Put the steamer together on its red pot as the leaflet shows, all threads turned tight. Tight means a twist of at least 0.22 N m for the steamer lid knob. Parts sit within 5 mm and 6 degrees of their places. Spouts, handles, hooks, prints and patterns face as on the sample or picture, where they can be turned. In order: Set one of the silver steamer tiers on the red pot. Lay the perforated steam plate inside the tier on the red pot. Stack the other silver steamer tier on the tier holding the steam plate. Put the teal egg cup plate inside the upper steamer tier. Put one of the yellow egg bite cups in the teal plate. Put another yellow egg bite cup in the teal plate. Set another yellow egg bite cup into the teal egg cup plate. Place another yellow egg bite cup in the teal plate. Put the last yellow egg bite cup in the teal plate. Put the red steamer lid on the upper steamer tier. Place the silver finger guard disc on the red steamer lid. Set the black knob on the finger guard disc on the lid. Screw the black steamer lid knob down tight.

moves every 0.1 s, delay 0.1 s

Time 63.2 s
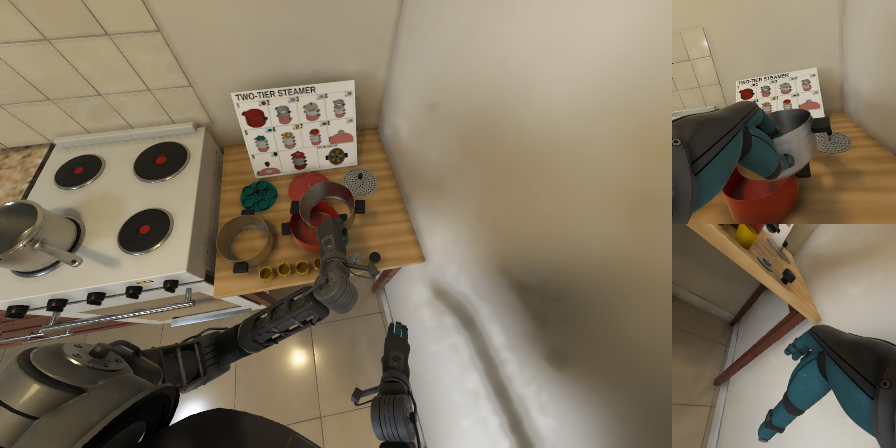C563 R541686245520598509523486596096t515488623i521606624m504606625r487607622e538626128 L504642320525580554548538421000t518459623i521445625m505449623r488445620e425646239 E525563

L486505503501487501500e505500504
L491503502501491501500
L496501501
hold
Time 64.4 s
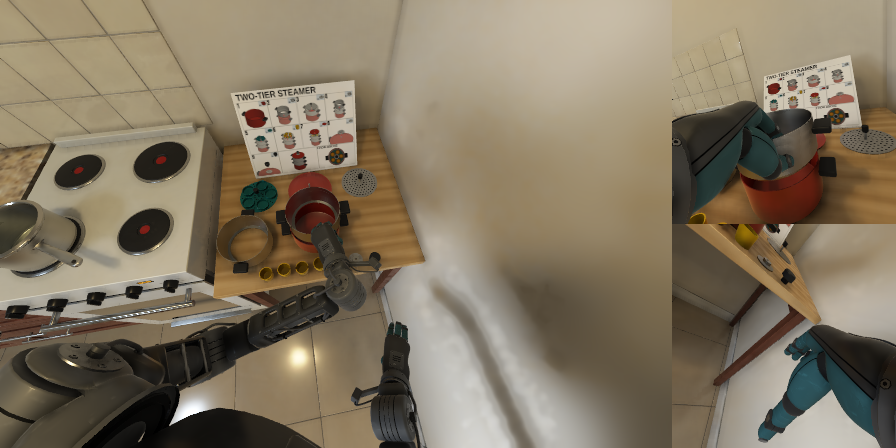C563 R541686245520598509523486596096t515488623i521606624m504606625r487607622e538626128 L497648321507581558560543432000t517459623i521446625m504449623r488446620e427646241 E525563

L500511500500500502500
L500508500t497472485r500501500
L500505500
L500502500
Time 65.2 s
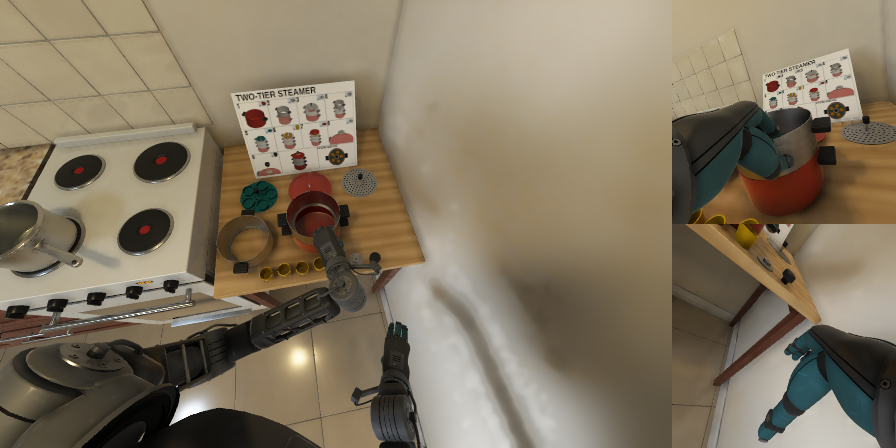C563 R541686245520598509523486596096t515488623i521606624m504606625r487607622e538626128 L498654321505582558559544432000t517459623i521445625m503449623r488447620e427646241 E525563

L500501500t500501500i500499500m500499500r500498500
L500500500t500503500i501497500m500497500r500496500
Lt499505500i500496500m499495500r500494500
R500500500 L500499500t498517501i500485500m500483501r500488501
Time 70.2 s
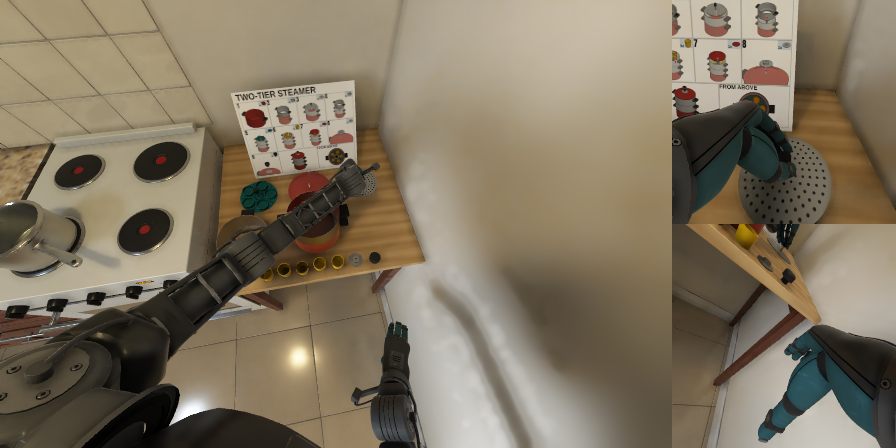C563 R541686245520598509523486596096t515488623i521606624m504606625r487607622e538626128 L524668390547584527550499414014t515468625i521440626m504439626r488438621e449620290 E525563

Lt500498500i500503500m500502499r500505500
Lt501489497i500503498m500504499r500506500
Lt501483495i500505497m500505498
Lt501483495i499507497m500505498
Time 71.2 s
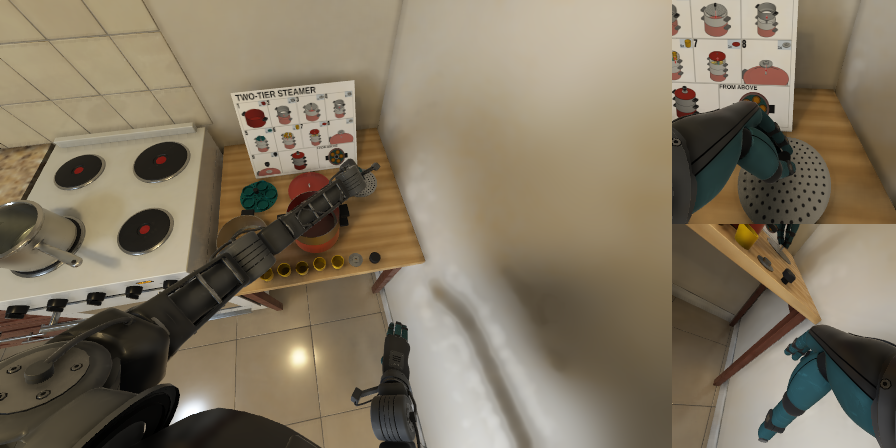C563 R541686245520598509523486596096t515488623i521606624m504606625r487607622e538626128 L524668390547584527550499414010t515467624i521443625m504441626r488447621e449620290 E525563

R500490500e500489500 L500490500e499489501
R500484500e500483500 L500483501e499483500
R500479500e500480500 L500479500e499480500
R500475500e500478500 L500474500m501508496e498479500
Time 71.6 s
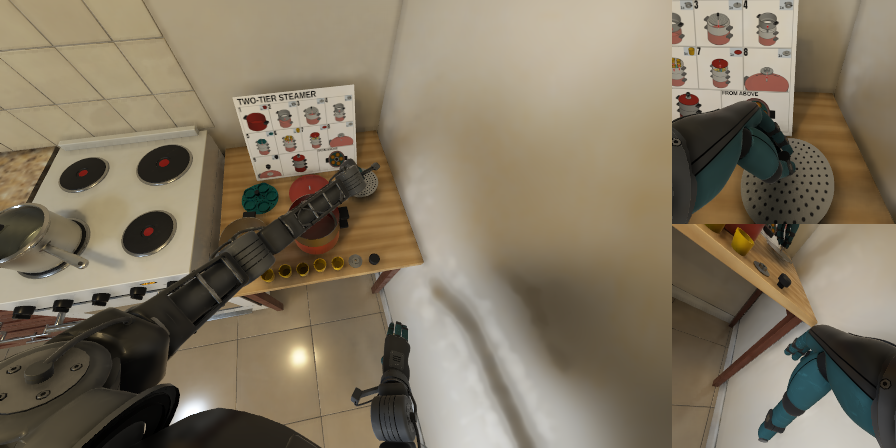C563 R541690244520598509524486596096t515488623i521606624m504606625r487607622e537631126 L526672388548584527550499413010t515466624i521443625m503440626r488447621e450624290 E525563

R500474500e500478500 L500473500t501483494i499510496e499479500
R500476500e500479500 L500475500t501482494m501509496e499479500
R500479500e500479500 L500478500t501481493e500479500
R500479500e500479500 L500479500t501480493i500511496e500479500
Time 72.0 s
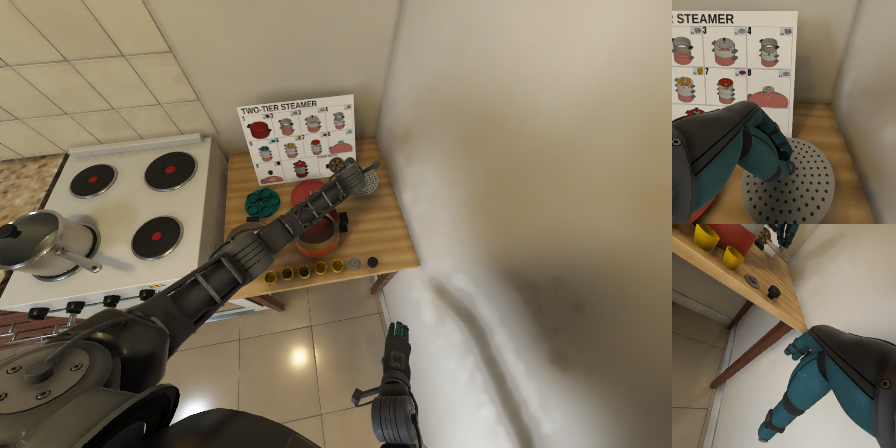C563 R541688245520598509523486596096t515488623i521606624m504606625r487607622e539631128 L523670390547584527551499414009t515466624i520444625m504441626r488447621e448625290 E525563

R500480500e500479500 L500480500e500479500
R500479500e500479500 L500479500m501510496e500479500
R500480500e500479500 L500479500e500479500
R500479500e500479500 L500478500e500479500
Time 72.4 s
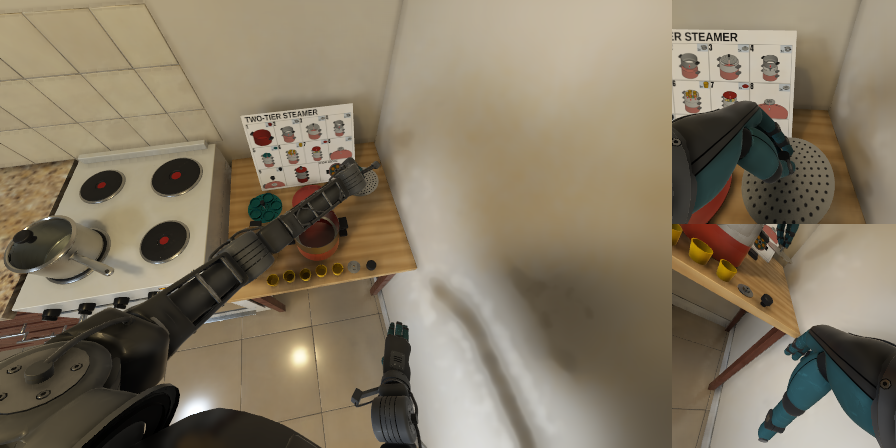C563 R542683248520598509524486596096t515488623i521606624m504606625r487607622e538626130 L525665392548584527550499413009t515466624i522444625m504440626r488447621e449620293 E525563

R500480500e500479500 L500479500e500479500
R500479500e500479500 L500479501e500479500
R500480501e500480501 L500480501e500479500
R500480501e500480500 L501479500e500479500
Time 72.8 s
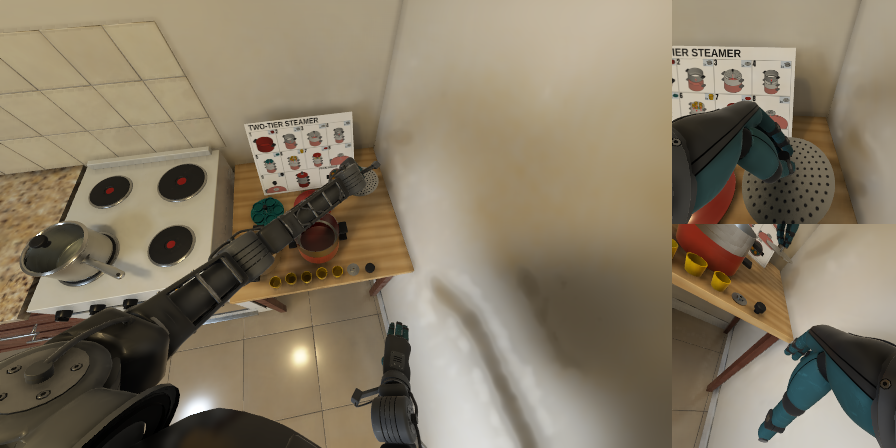C564 R539689243520598509523486596096t515488623i521606624m504606625r487607622e536632126 L521671388547584527551499414009t515466624i522444625m504440626r488447621e446626289 E525563

R500480500e500479500 L500479500e500479500
R500479500e500478500 L500478500e500479500
R500479500e500478500 L500478500i499510496m500511495e500479500
R500478500e500479500 L500478500e500479500
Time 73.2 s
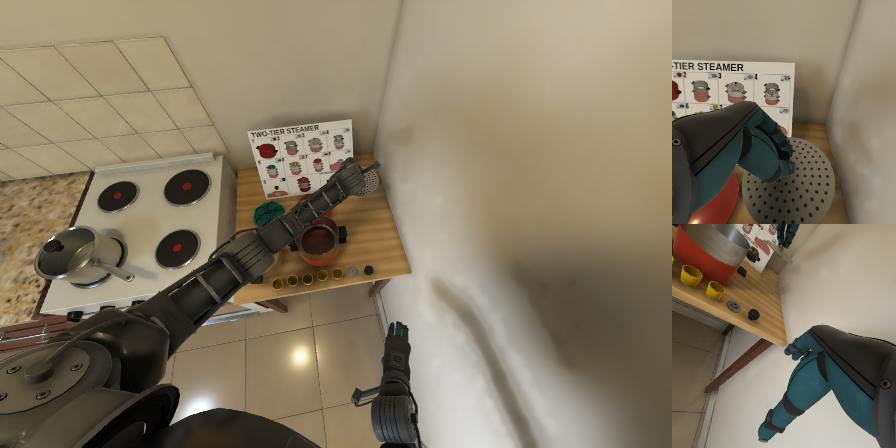C564 R546689246520598509524486596096t515488623i521606624m504606625r487607622e542632129 L529671391548584527550499413009t515466624i522444625m504440626r488447621e453626292 E525563

R500480500e500479500 L500480500e500479500
R500481500e500479500 L500481500e500479500
R500484500e500480501 L500484500e501479499
R500488500e500483501 L500488500e501483499
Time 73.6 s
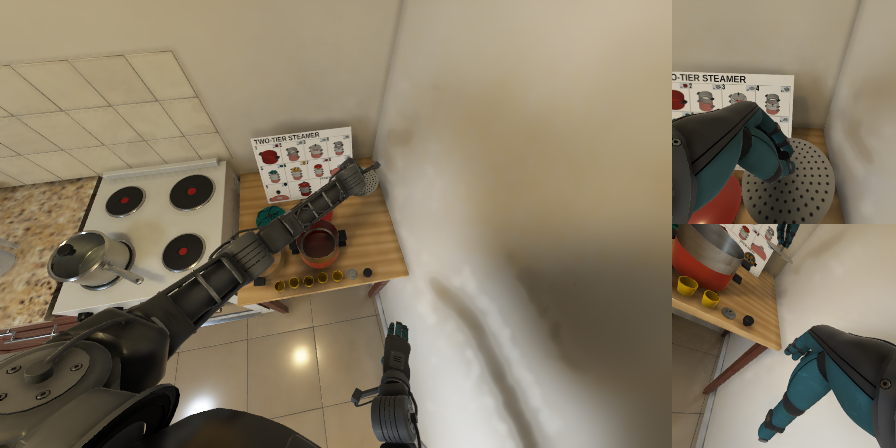C563 R541688245520598509523486596096t515488623i521606624m504606625r487607622e538629127 L523669390547584527550499414009t515466624i522444625m504441626r488447621e448623290 E525563

R500494500e500491501 L500494500e500491500
hold
hold
Lm501512494
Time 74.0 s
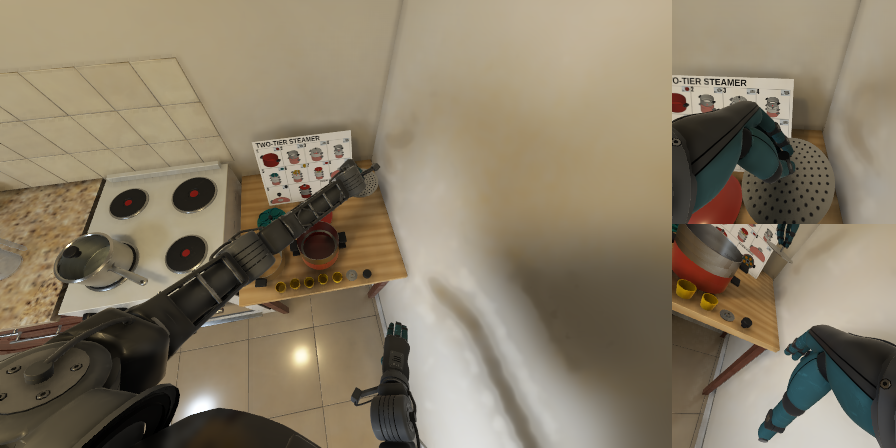C563 R542690245520598509523486596096t515488623i521606624m504606625r487607622e540630128 L525672390547584527551499414009t515466624i522444625m504441626r488447621e450624290 E525563

hold
hold
L497500497
L493501491
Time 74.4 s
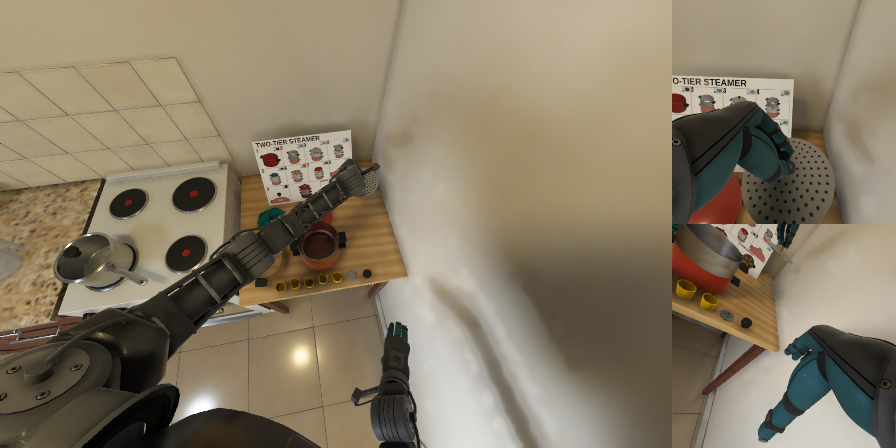C563 R542690245520598509523486596096t515488623i521606624m504606625r487607622e540630128 L525672390547584527551499414009t515466624i522444625m504441626r488447621e450624290 E525563

L486503481500500501500
L479505473500500502500
L473507465500500502500
L470507460500500502500
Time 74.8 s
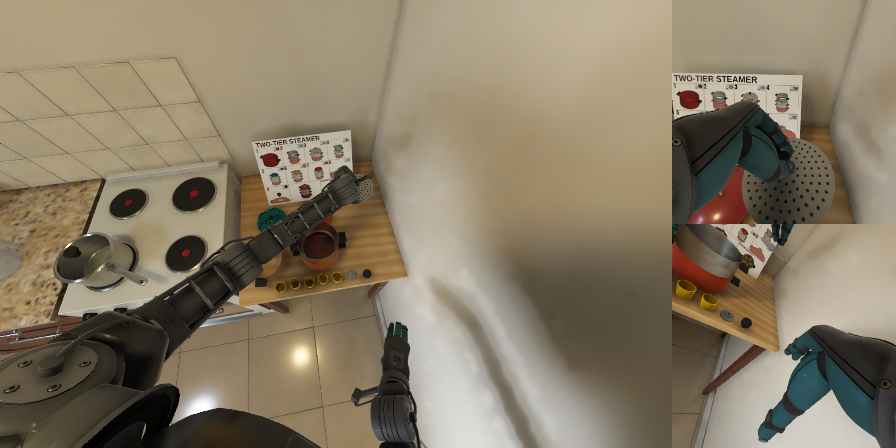C563 R542690245520598509523486596096t515488623i521606624m504606625r487607622e540630128 L518673381546585527551500414009t515466624i522444625m504441626r488447621e442629286 E525563

L468507457500500502500e456517476
L468507457500500502500e456513476
R500500501 L468508457e457510475
L469509457500500501500e459507473
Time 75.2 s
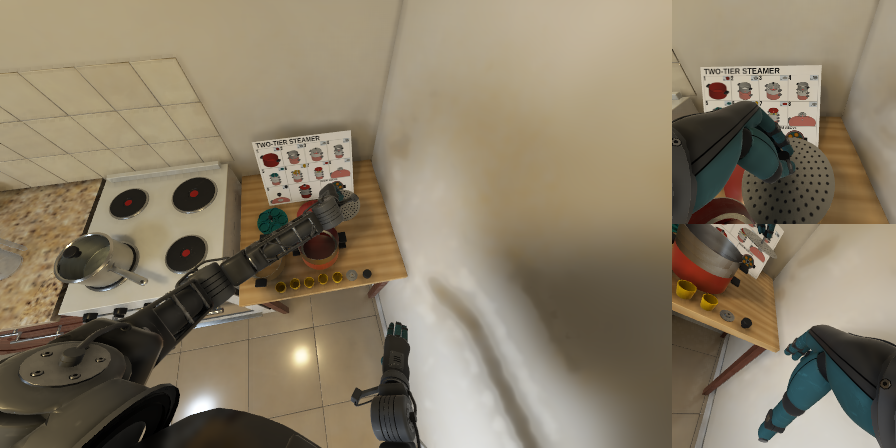C563 R542690245520598509523486596096t515488623i521606624m504606625r487607622e540630128 L505676363543586528551502414009t515466624i522444625m504441626r488447621e424637276 E525563

L468508457500500502500e460503473
L468508457e461501473
L470511460499501502500e464499475
L474516465e470497477
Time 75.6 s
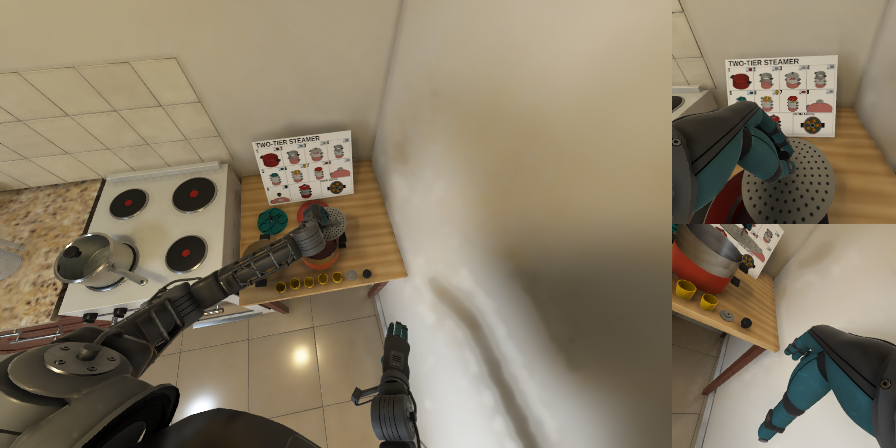C563 R542690245520598509523486596096t515488623i521606624m504606625r487607622e540630128 L491680345542586528551503414009t515466624i522444625m504441626r488447621e407639264 E525563

L481524474500500502500e481498481
L488534483500500502500e493501486
L494537491t501481493i499509496m501512493e502504491
L498534497499500501500e506505495
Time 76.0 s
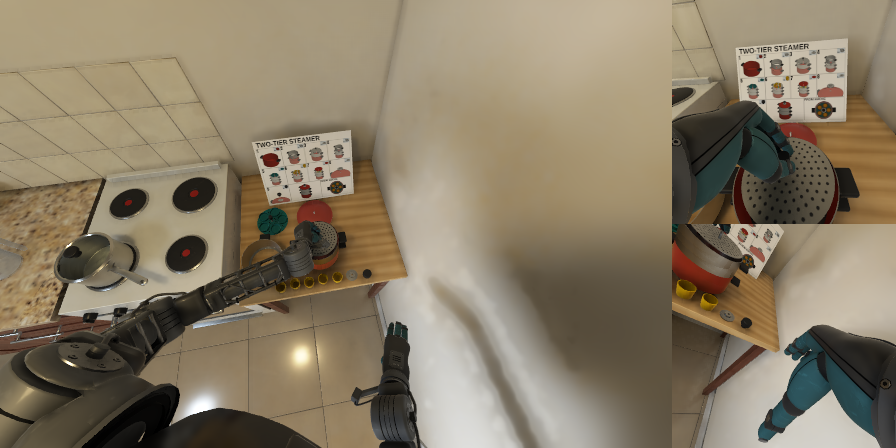C563 R542690245520598509523486596096t515488623i521606624m504606625r487607622e540630128 L484692335539588527550504414009t515466624i522444625m504441626r488447621e399639256 E525563

L500522500e506504498
Le503501500
hold
hold
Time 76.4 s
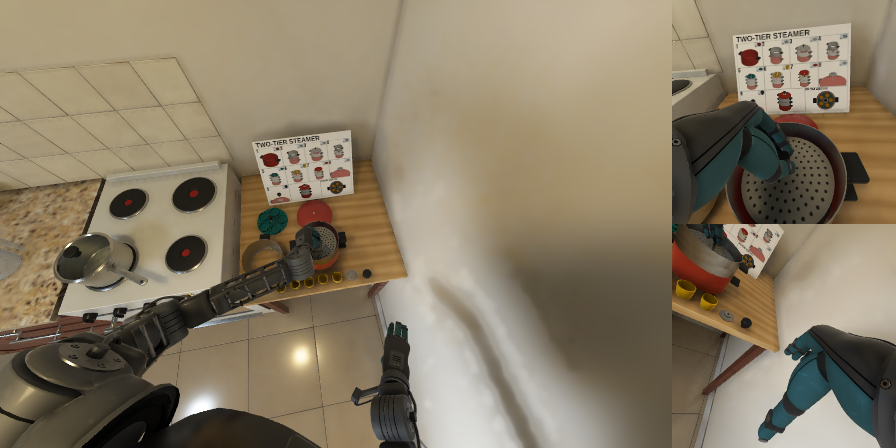C563 R542690245520598509523486596096t515488623i521606624m504606625r487607622e540630128 L484699335539588527550504414009t515466624i522444625m504441625r488447621e401640254 E525563

L500502500
L500505500500500501500
L500509500499500501500
L500512500499500501500
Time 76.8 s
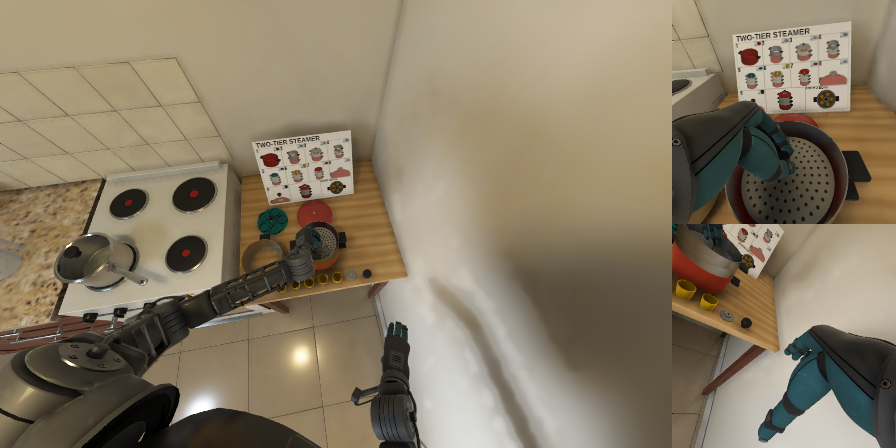C563 R542690245520598509523486596096t515488623i521606624m504606625r487607622e540630128 L484701335538588527550504414009t515466624i522444625m504441625r488447621e401640254 E525563

L500513500499500501500
L500512500
L500509501
L500508501
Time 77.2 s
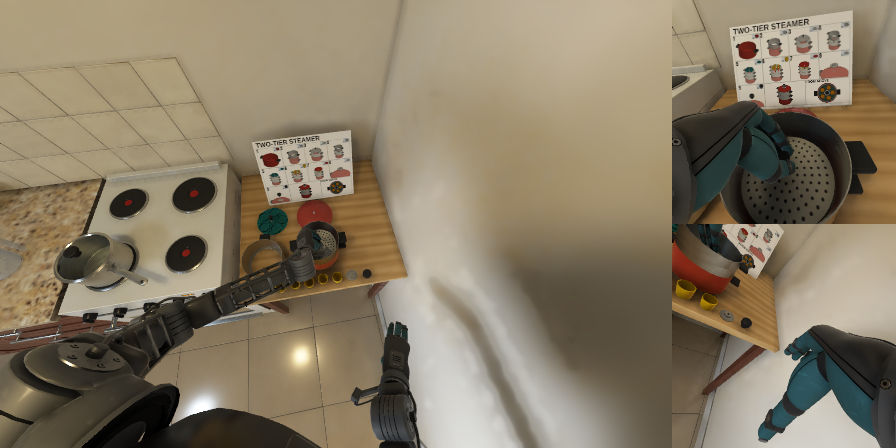C563 R542690245520598509523486596096t515488623i521606624m504606625r487607622e540630128 L484706335537589526550504414009t515466624i522444625m504441625r488447621e403641254 E525563

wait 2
L499502499
hold
Lt500486495i499506498m500509495
Lt500495499i500502500m500503499
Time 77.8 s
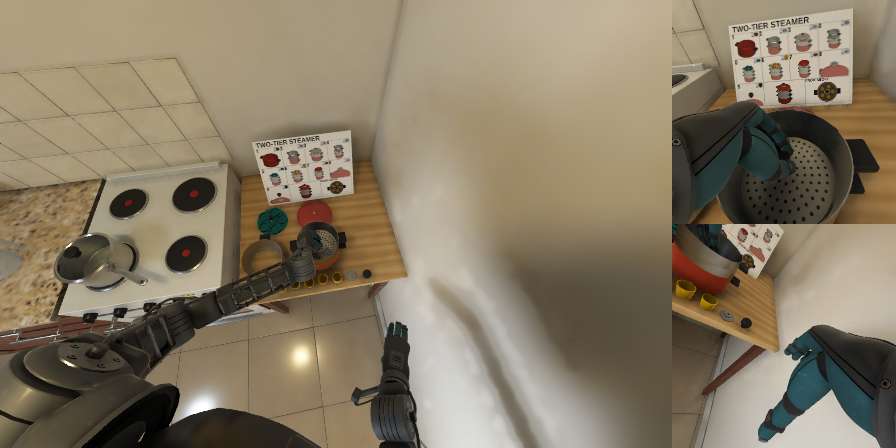C563 R542690245520598509523486596096t515488623i521606624m504606625r487607622e540630128 L484707335538589526550504414009t516466624i522444625m504441624r488447621e404641254 E525563

L500501499t500501500i500499500m500499500r500499500
L500500499t500503500i500497500m500497500r500496500
Lt500505500i500495500m500495500r500494500
L499498499t499511500i500486500m500489500r500488500
L499494499500499500500t499508500i500488500m500491500r500490500
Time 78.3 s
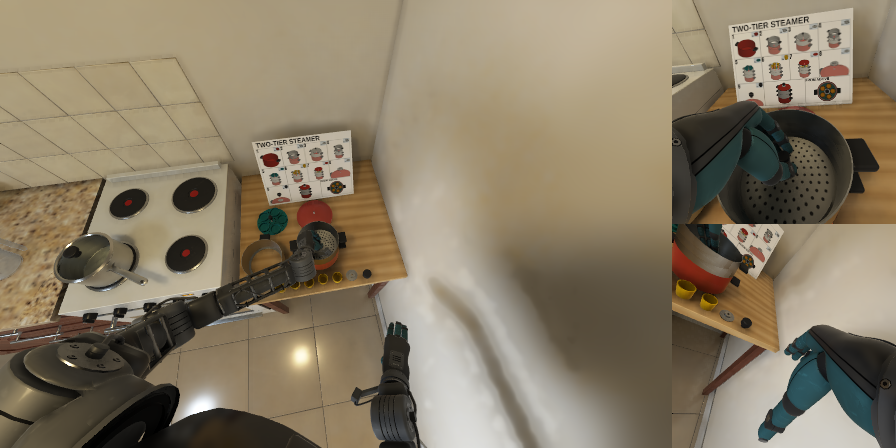C563 R542690245520598509523486596096t515488623i521606624m504606625r487607622e540630128 L484707335537589526550504414018t516471624i522440625m504436625r488443621e404641254 E525563

L497486497501497501500i499492500m500495500r500490500
L494479494501495501500r500493500e494498498
L488474489502490503500e493499494
L483472486504486504500
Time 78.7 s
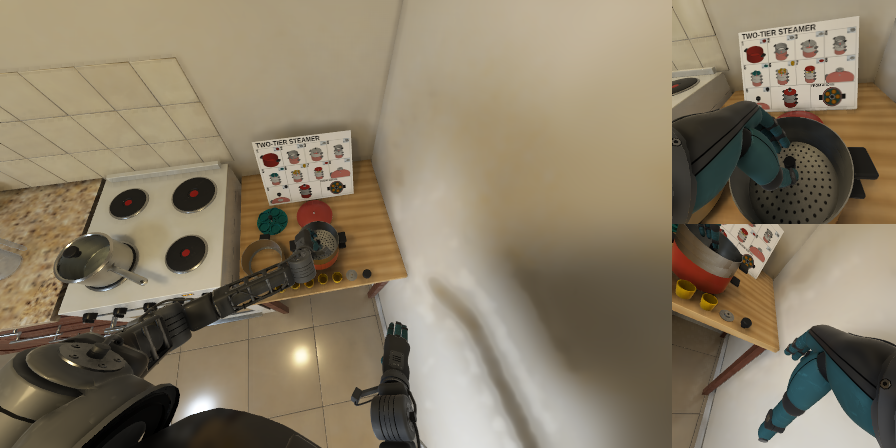C563 R542690245520598509523486596096t515488623i521606624m504606625r487607622e540630128 L482701333535589528555505417033t515477624i521430625m504429625r488430621e402641253 E525563

L480477482505484504500
L476484480505483504500t500499500
L473491479504482505500
L472498478504482505500e501503482
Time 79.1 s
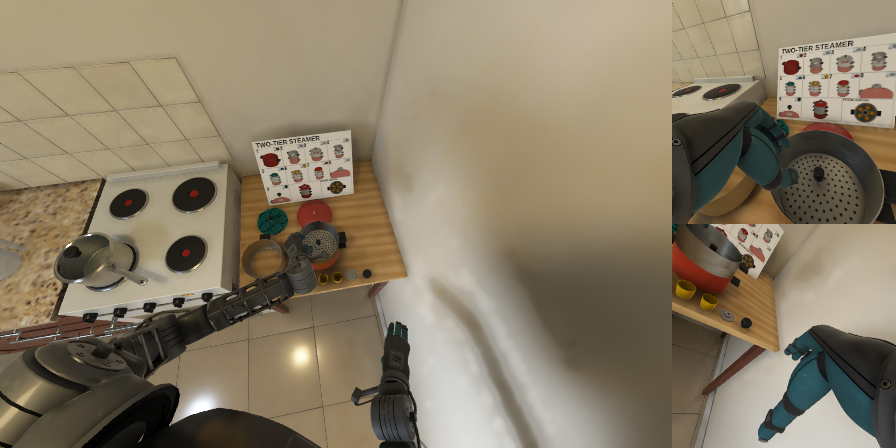C563 R542690245520598509523486596096t515488623i521606624m504606625r487607622e540630128 L472692326521589541572514432033t515477624i521430625m504429625r488429621e401642247 E525563

L472506480505482505500e502503484
L472513483505482505500
L473521488505482505500
L474528492505482505500
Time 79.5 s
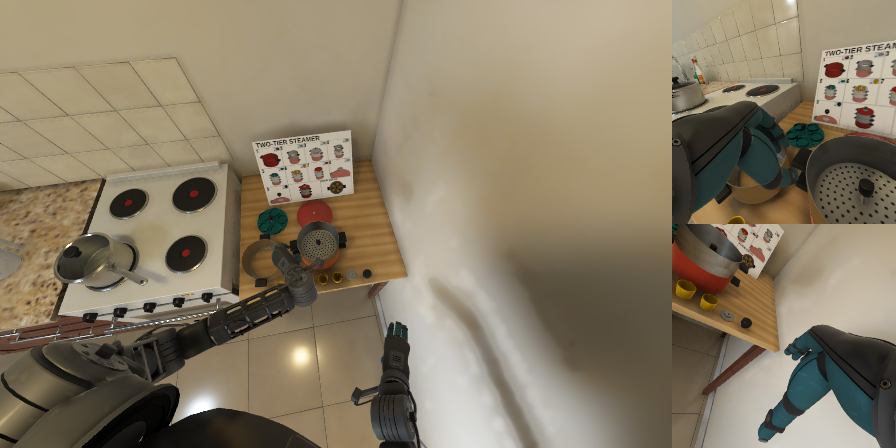C563 R542690245520598509523486596096t515488623i521606624m504606625r487607622e540630128 L460695319503587550586523454032t515477624i521430625m504429625r488429621e402643239 E525563

L475533495505482505500
L477533496504483504500
L480529497503485504500
L484522498503489503500e514504503
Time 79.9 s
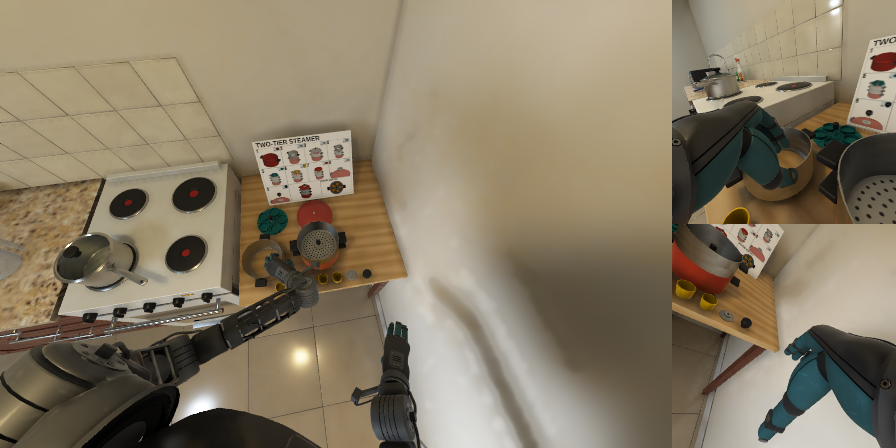C563 R542690245520598509523486596096t515488623i521606624m504606625r487607622e540630128 L449708316485583554593531478032t515476624i521430625m504429625r488429621e409646236 E525563

L492512499502494502500e507502504
L497504500
hold
hold
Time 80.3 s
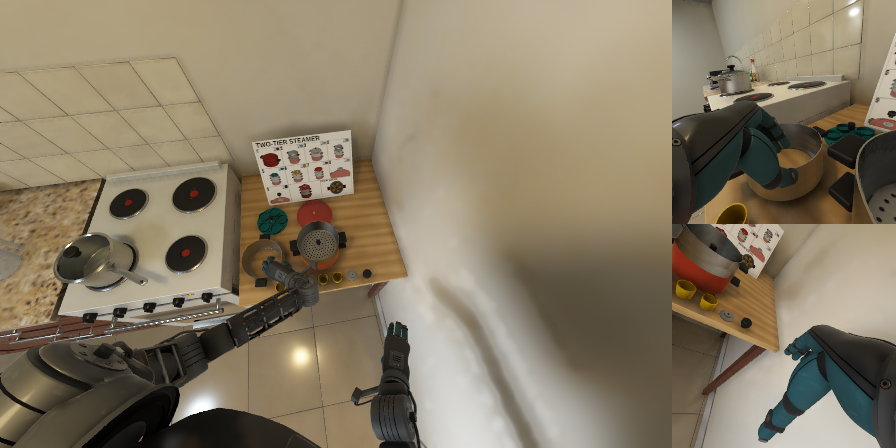C563 R542690245520598509523486596096t515488623i521606624m504606625r487607622e540630128 L446712316478581554593534486032t515476624i521430625m504429625r488429621e413647237 E525563

L500503500t500496500i500504500m500504500r500504500
L500507500
L500512500499500499500t499500500i500499500m500499500
L500515500t500494499i500502500m500501500
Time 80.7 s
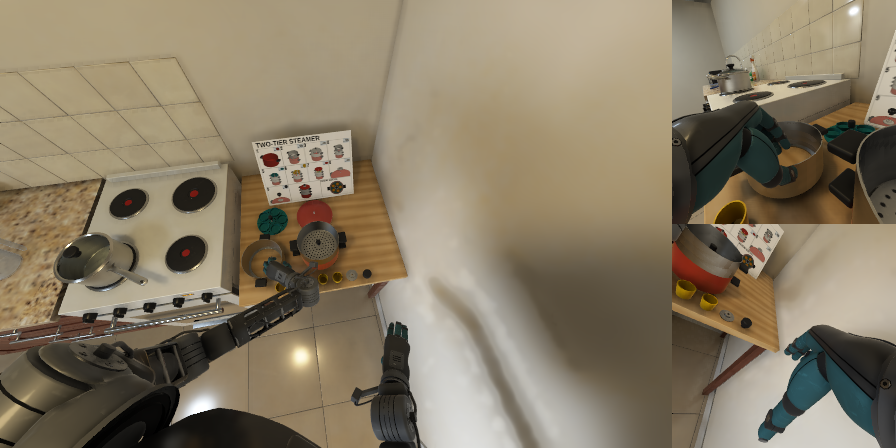C563 R542690245520598509523486596096t515488623i521606624m504606625r487607622e540630128 L446714316478581554593534486026t515473624i521433625m504433625r488433621e414647237 E525563

L500518500t500501500i500499500m500499500
L500519500t501493498i500505499m500503499
L501518500t501486496i500508498m500505499
L500516499t502481494i500511497m500506498
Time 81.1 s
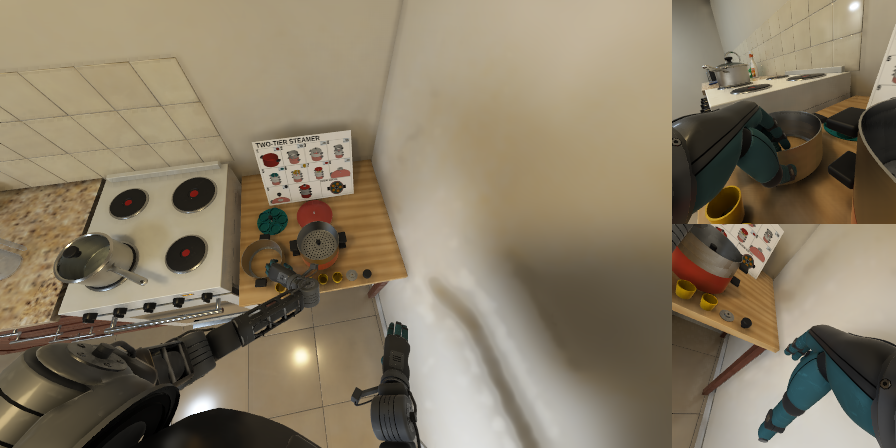C563 R542690245520598509523486596096t515488623i521606624m504606625r487607622e540630128 L446722316479582553593533486021t516469623i521434625m504433624r488433621e417648238 E525563

L500509500m500504499
Lt498514504i500494502m500497502
Lt497520506i500491503
L500501499t498520505i500492503
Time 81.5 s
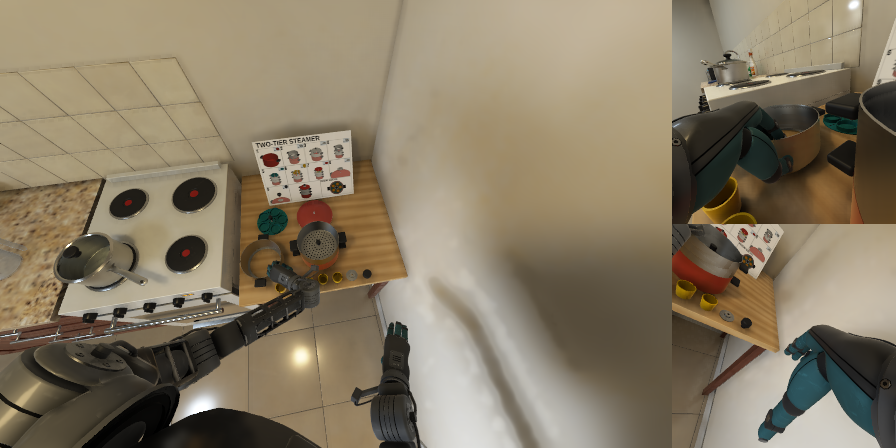C563 R542690245520598509523486596096t515488623i521606624m504606625r487607622e540630128 L446725316479582553593533486013t516464622i521438624m504435625r488433621e419648238 E525563

Lt500506501i500497501
Lt500498499
Lt500489499i500507500m500506500r500499500
Lt500492500
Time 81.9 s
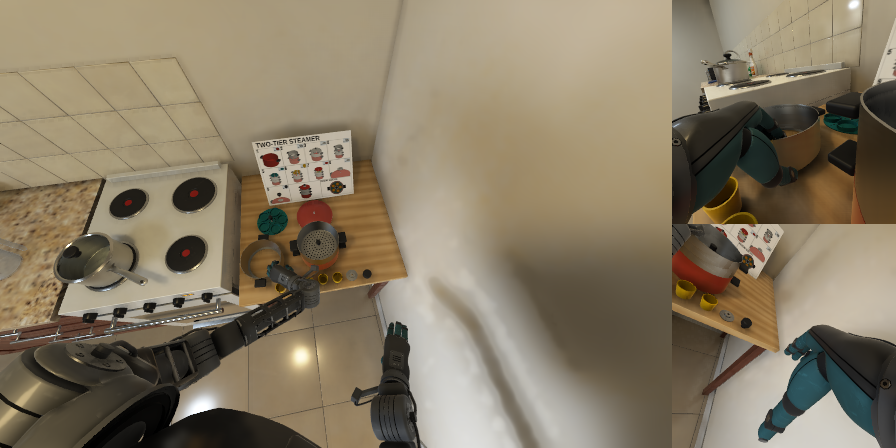C563 R542690245520598509523486596096t515488623i521606624m504606625r487607622e540630128 L446725316479582553593533486026t515474625i521433626m504434626r488433621e419648238 E525563

Li500507500m500506500
Lt500495500i500507500m500506500
Lt500495500i500507500m500506500
Lt500494499i500508499m500506499
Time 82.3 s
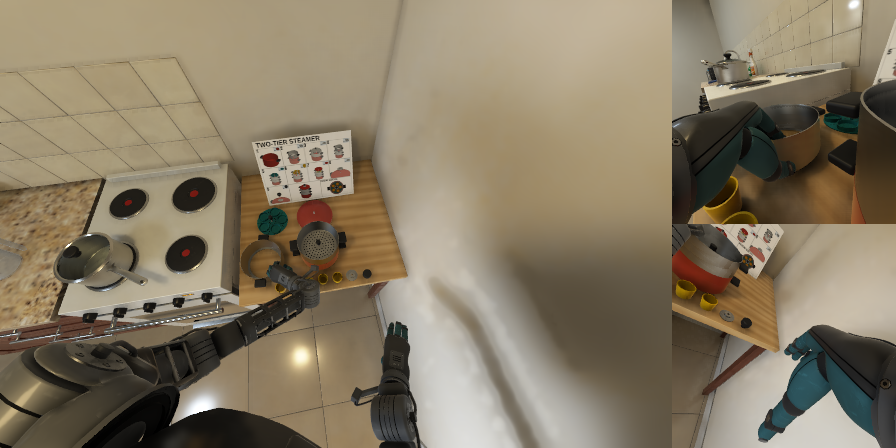C563 R542690245520598509523486596096t515488623i521606624m504606625r487607622e540630128 L446725316479582553593533486009t515466625i521442626m504442626r488431621e419648238 E525563

Lt500495500i500503499m500506500
Lt500497500
L500498500t501486495i499510496m500503498r500501500
L500495500t503473487i498519492m501507495r500503499
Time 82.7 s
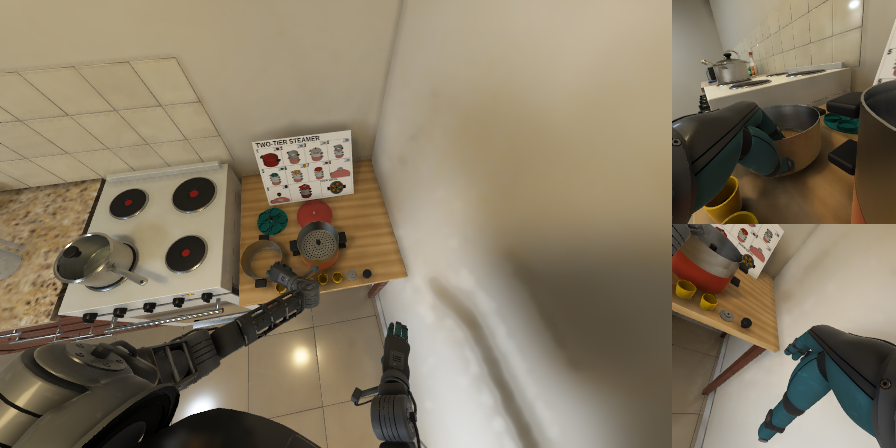C563 R542690245520598509523486596096t515488623i521606624m504606625r487607622e540630128 L446725316479582553593533486001t515462625i521445626m504447626r488431621e419648238 E525563

L500489500500501500500t505464479i498524488m501510493r500505499
L500481501500504500500
L499473502501509501500
L499467501501513501500t503467481i496524488r500503500e465490497
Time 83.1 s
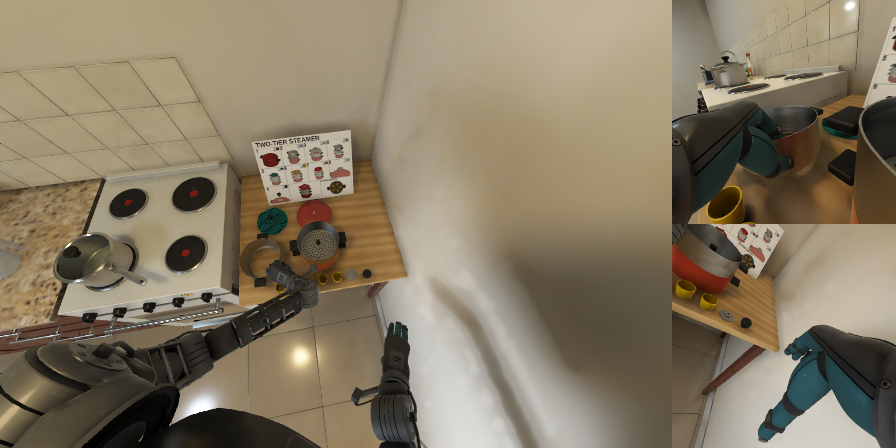C563 R543690245520598509523486596096t515488623i521606624m504606625r487607622e540630128 L446721316481582554593532484000t516460624i523446626m504448625r488436620e416648237 E525563

L499464501501516502500i497525487
L498463501502518502500
R500500500 L498464501502519501500m500508496r500503500
L498464501502520501500
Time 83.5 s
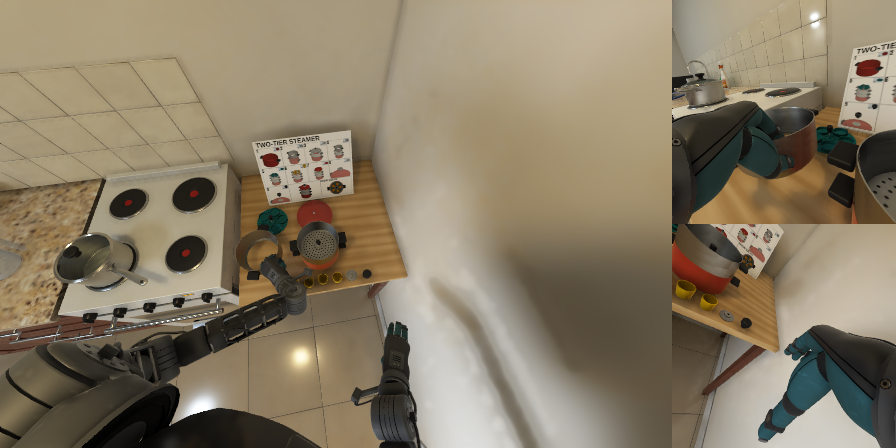C563 R542690245520598509523486596096t515488623i521606624m504606625r487607622e540630128 L446707317492581558587534465000t517460623i522446626m504449624r488438620e400643236 E525563

L500466502502519502500e461476509
L504471500502519502500r500503499
L511476499501519501500
L517481497501519501500
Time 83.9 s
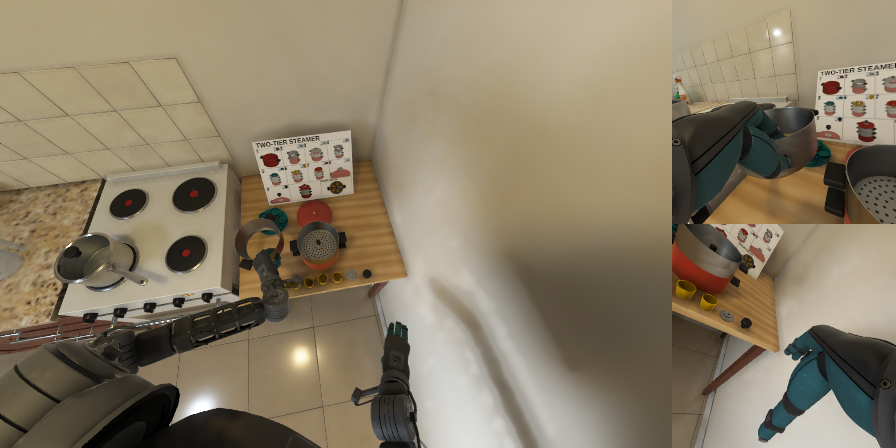C563 R542690245520598509523486596096t515488623i521606624m504606625r487607622e540630128 L447692317509580559571536440000t516460623i522446626m503449624r488442620e384633238 E525563

L521485496502519501500
L522486497502519501500
L522486498502519501500
L521486499502519501500
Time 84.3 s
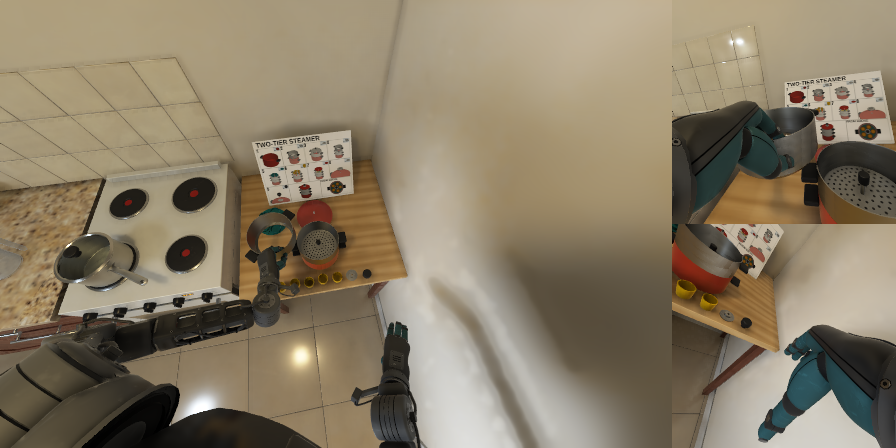C563 R542690245520598509523486596096t515488623i521606624m504606625r487607622e540630128 L457685315525579556552538423000t517460623i522446626m503449624r488443620e377627242 E525563

L521488499502519501500t502467481i497525487r500501500e490486517
L520489499501519502500
L520492500501519501500
L519497499502519501500
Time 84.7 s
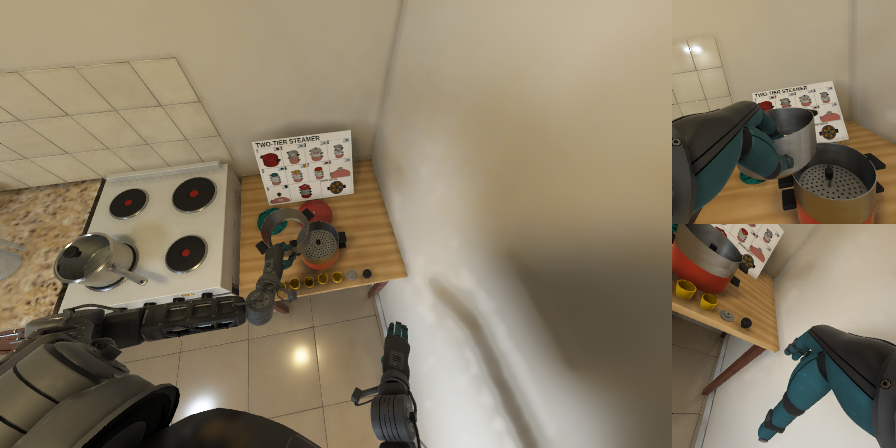C563 R542690245520598509523486596096t515488623i521606624m504606625r487607622e540630128 L466680315538579548529540413000t516460623i521446626m503449624r488444620e373621248 E525563

L518502499502519501500
L518505499502519501500t502467482r500501500
L517507501502519501500
L517508501501519501500
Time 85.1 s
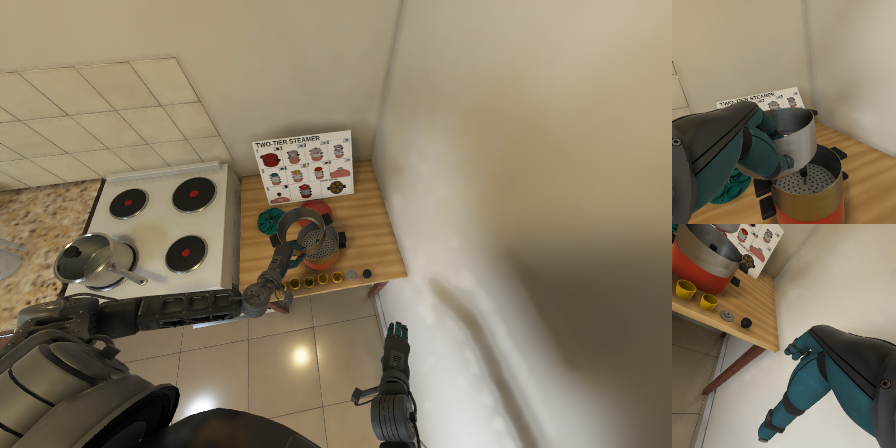C563 R542690245520598509523486596096t515488623i521606624m504606625r487607622e540630128 L474682314549579538504542409000t516460623i521446626m503449624r488444620e371617253 E525563

L515507502501517500500
L512505502501514500500e502497510
L508504500501509500500e502498508
L504501501
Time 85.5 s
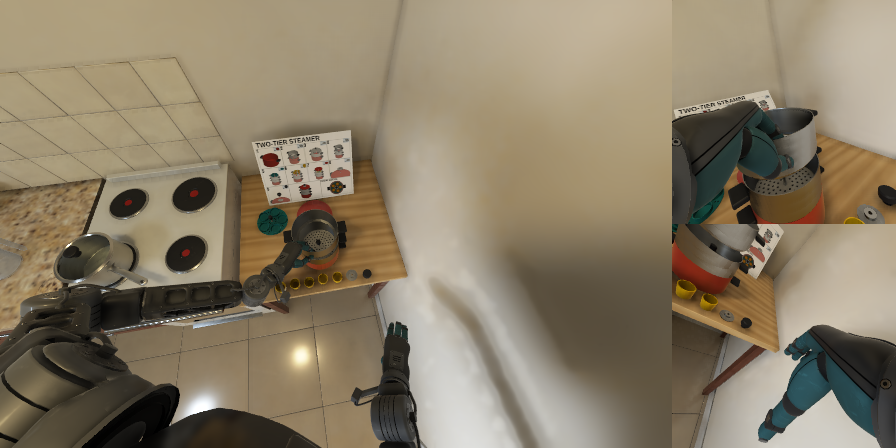C563 R542690245520598509523486596096t515488623i521606624m504606625r487607622e540630128 L480685314556579527483543411000t516460623i521446626m503449624r488445620e371616257 E525563

hold
L500499500501500500500t501468482r500501500
hold
hold
L500502501
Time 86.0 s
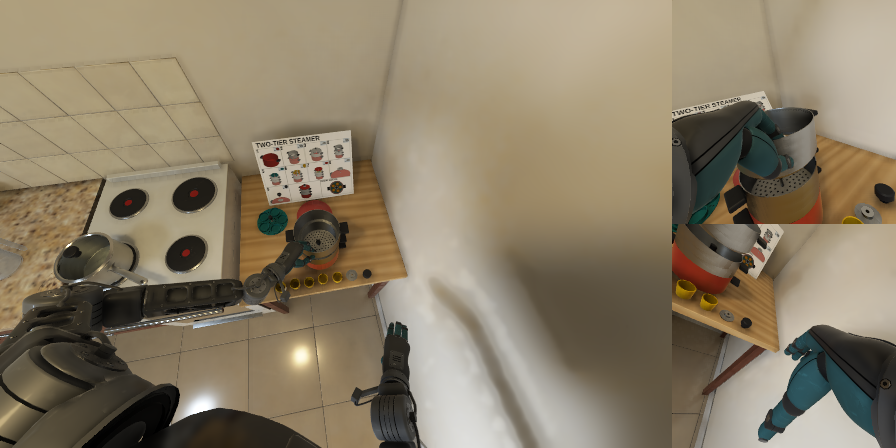C563 R542690245520598509523486596096t515488623i521606624m504606625r487607622e540630128 L481685314556579526481543412000t516460623i521446626m503449624r488445620e372616259 E525563

L499505501500499500500
L499510502499499501500
L499513502498499501500
L499513502
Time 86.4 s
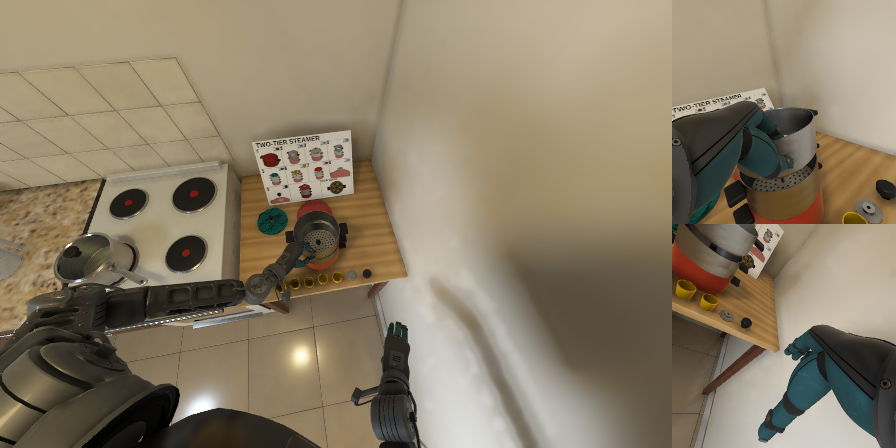C563 R542690245520598509523486596096t515488623i521606624m504606625r487607622e540630128 L481688315555579526482542411000t516460623i521446626m503449624r488445620e373617258 E525563

L499513501t500468483i498526487r500502500
L500511500500500501500
L500508500
L500504501
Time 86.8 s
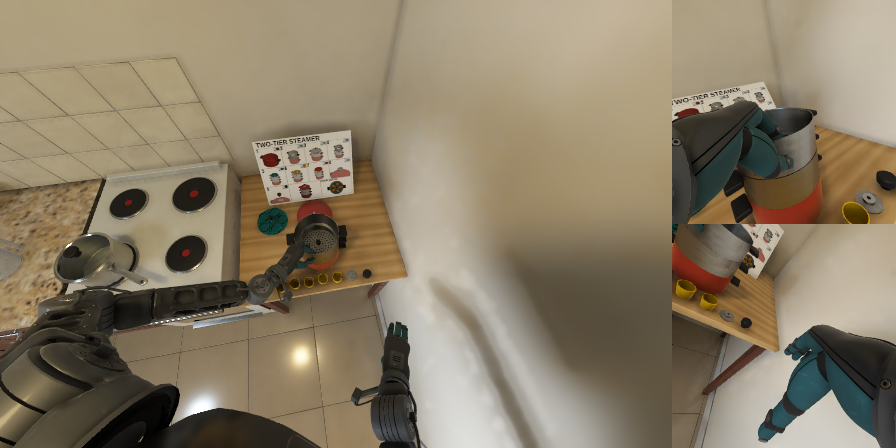C563 R542690245520598509523486596096t515488623i521606624m504606625r487607622e540630128 L481694315554580525482540410000t515460623i521446626m503449624r488446620e375620257 E525563

Lt501467482i498525487r500502499
hold
hold
L500501499500500500500t499482493i499513495m501504498r500501500
Lt499500500i499500500m500501500r500499500
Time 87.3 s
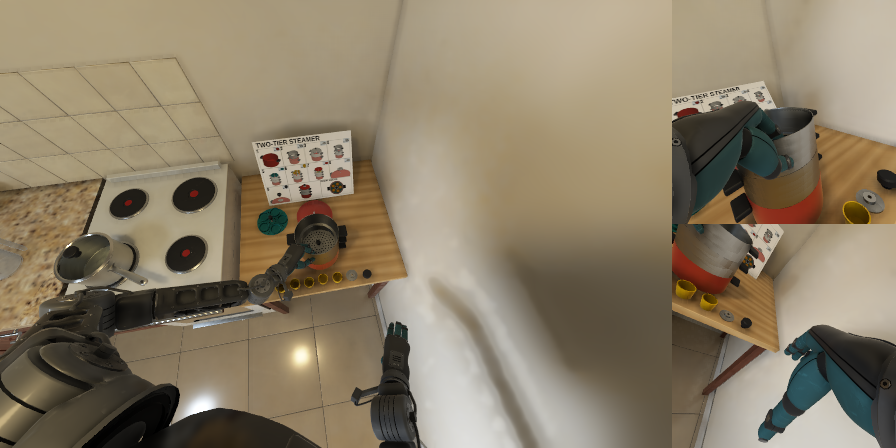C563 R542690245520598509523486596096t515488623i521606624m504606625r487607622e540630128 L481694315554580525482540410000t515460623i521446626m503449624r488447620e375620257 E525563

L500500499t500502500i500498500m500498500r500497500
Lt500504500i500496500m499496500r500495500
L500499500t500510500i500487500m500488500r500490501
L500498500t499517500i500484499m500482501r500489501
